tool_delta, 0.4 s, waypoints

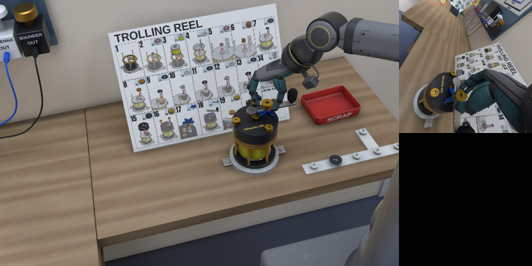R 113 663 759, 2 100 1, -93 1 36, 30, tips 14 19 105, 20 61 105, 4 61 106. Base. Camera 1658, -4 70 71, 100 6 0

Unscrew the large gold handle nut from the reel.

R502499504501503611501t499499500i500500500m501501500 B500500500
